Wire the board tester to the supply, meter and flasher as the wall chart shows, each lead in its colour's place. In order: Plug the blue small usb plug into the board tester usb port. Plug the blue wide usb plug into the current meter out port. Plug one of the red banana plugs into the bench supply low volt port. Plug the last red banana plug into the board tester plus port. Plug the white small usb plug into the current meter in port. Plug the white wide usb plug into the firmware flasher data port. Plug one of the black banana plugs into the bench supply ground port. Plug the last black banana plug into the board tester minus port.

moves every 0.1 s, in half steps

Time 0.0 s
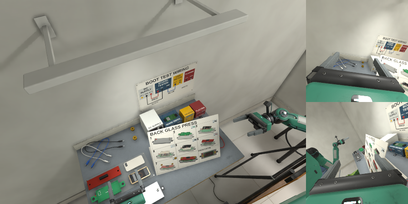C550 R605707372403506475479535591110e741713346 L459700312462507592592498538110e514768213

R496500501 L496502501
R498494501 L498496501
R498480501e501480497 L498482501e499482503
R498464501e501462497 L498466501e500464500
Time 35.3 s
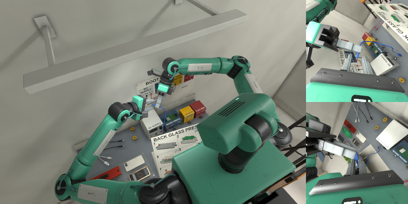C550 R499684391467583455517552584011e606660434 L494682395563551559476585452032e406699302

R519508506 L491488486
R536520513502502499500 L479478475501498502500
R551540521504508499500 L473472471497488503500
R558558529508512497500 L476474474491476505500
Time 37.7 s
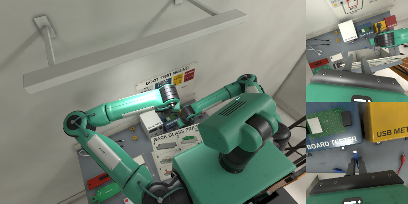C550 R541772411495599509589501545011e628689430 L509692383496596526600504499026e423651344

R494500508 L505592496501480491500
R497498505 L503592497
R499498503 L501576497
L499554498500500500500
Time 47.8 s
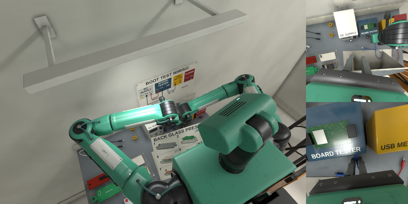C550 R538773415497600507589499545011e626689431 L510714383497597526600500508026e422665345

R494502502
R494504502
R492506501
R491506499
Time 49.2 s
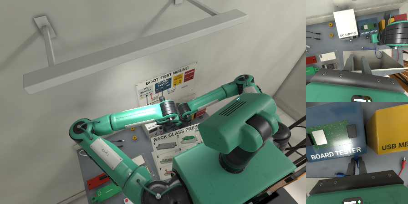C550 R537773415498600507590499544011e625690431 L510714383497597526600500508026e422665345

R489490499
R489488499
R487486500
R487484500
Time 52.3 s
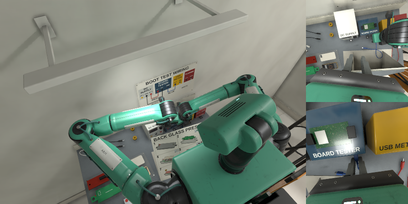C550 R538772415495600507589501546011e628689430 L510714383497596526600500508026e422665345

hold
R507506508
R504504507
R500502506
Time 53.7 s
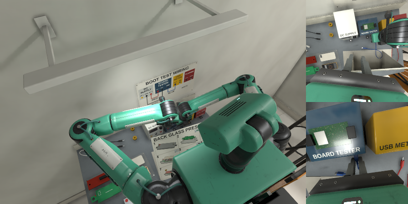C550 R538772415497600506589500545011e626690430 L510714383497596526600500508026e422665345

R494500502
R494502502
R492504503
R492506501501498502500
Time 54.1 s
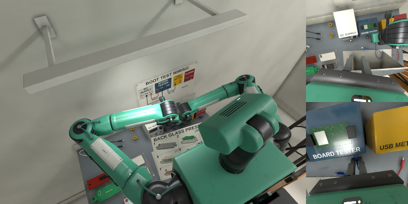C550 R538772415497600507590500544011e626690430 L510714383497596526600500508026e422665345

R492508501
R496500501
R499496503
hold
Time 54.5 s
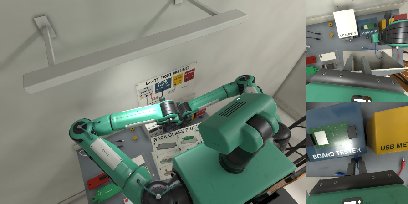C550 R537772415497600507589500545011e626690430 L510714383497597526600500508026e422665345

hold
hold
R494496502
R494498500
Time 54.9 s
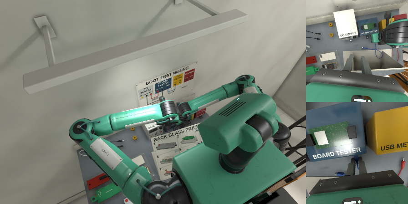C550 R537772415497600507589500545011e626690430 L510714383497597526600500508026e422665345

R492500501
R489500499
R487500498
R486500496
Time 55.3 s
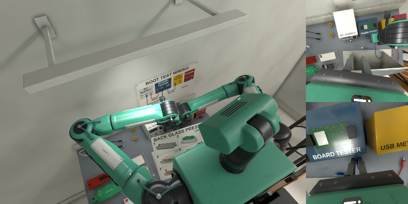C550 R537772415497600507590499544011e625690430 L510714383497596526600501508026e422665345

hold
R489498499
R494496500
R497496503501496502500
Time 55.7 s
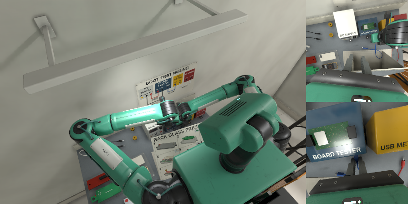C550 R537772415497600507590499544011e625690430 L510714383497597526600500508026e422665345

R499494504
R501494504
R502494506
hold
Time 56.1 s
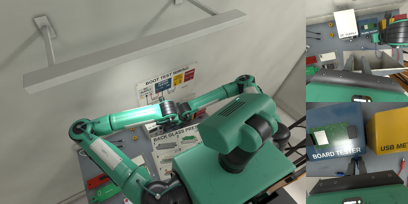C550 R538772415497600506589500546011e626690430 L510714383497597526600500508026e422665345

hold
R499494504
hold
R497492505
hold
R497490505
R496488506
R495486504
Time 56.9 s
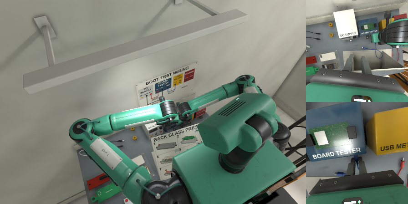C550 R538772415497600506589500546011e626690430 L510714383497597526600500508026e422665345

R495486504
R493484504
R493484504
hold
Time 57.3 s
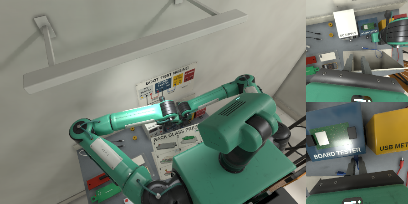C550 R537771415498600506589499545011e626690431 L510714383497597526600500508026e422665345

R495490504
hold
R495492504503500503500
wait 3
R496492506
R495492504504500501500
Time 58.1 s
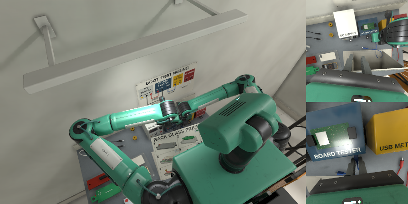C550 R537771415497600506589500545011e626690430 L510714383497597526600500508026e422665345

R496492506
R495490504504500501500
R495488504
R497486505
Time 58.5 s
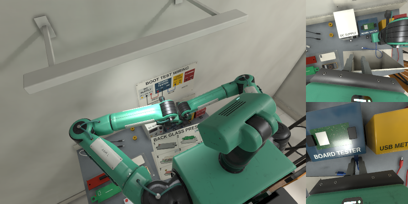C550 R537771415498600506589499545011e626690431 L510714383497597526600500508026e422665345

hold
R497486505
R497486505
R497486505
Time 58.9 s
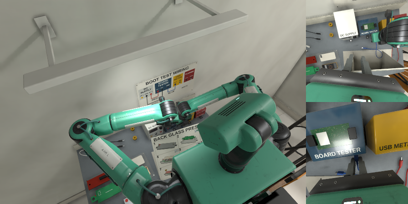C550 R537771415498600506589499545011e626689431 L510714383497597526600500508026e422665345

hold
hold
R497488505
R496488508
R494490508502500499500
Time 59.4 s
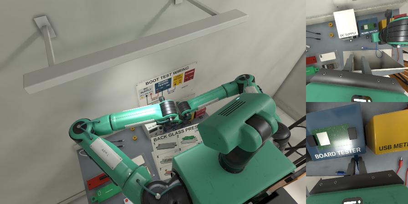C550 R537770415498600506589499545011e626689431 L510714383497597526600500508026e422665345

R494490513500498500500
R491490518
R488492521503500501500
R487492525
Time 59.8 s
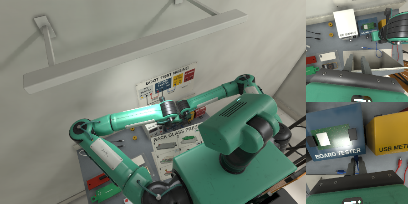C550 R537770415500600502589499546011e625689431 L510714383497596526600501508026e422665345

R484494529505500503500
R485494530505500503500
R498500501500500500500
hold
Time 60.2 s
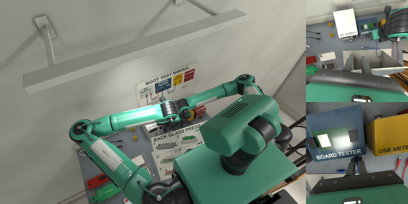C550 R537769416501600500589499546011e625689431 L510714383497596526600501508026e422665345

hold
hold
R498504501
hold
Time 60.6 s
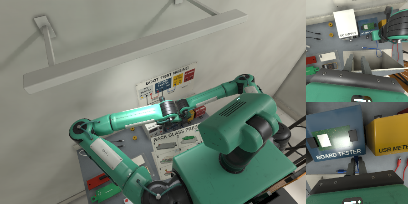C550 R537769416501600501589499546011e625689431 L510714383497596526600500508026e422665345

R498506501506500504500
R496506501513500506500
R497508503518500509500
R496508506518498509500
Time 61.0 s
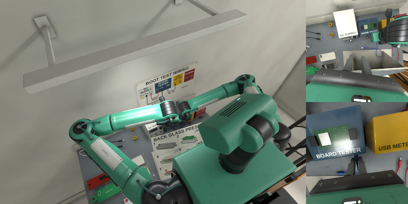C550 R537770416497600509589499545011e626690431 L510714383497596526600500508026e422665345

R496508508516498509500
R494508508516500509500
R493508511518500509500
R493508511518500509500
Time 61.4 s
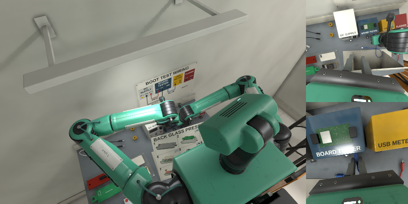C550 R537771416491598520589498546011e627691430 L510714383497596526600500508026e422665345

R493508511518500511500
R492508513518500511500
R492508513518498511500
R492508513518498509500
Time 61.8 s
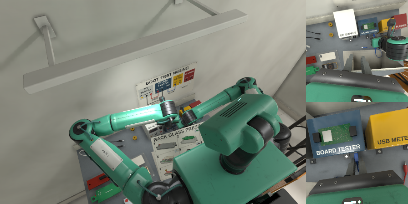C550 R537772416485594532589499545011e629694429 L510714383497596526600500508026e422665345

R492506513513500506500
hold
hold
hold
hold
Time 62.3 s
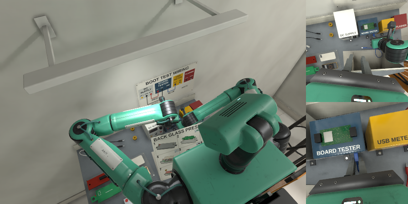C550 R537772417483591537589499545011e629695429 L510714383497596526600500508026e422665345

R499498498500500500500
hold
hold
hold
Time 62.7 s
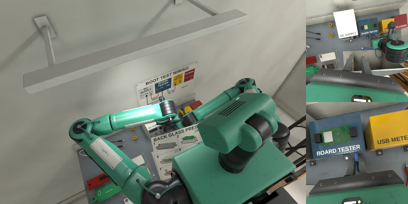C550 R537772417483591537589498545011e629695429 L510714383497597526600500508026e422665345

R501498497
hold
hold
hold
R501498496500500500512
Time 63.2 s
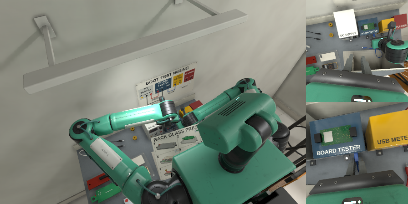C550 R537772417483591537589499545011e629695429 L510714383497597526600500508026e422665345

hold
hold
hold
R500494500
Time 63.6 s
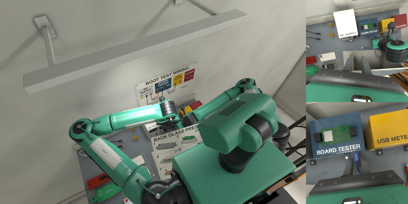C550 R537772416483591537589499545023e629695429 L510714383497597526600500508026e422665345

R497480505
R495460510501498502500 L502498499500502500500
R494436506495496504500 L513498508500508500500
R496414499487494505500e523450507 L527498518497516499500
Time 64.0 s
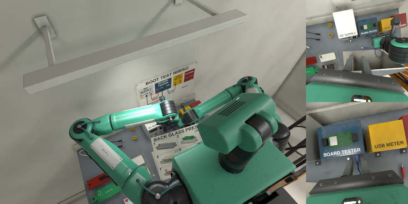C550 R536764418481592535589500546023e631691429 L511714384498597526600500506026e423665346

R498398494477492508500e535436505 L539500527495526497500
R499392492472488510503 L543502532493538498497
R506394494465486510500 L540512531490548497500
R514400497461484509500 L536524526489554498500
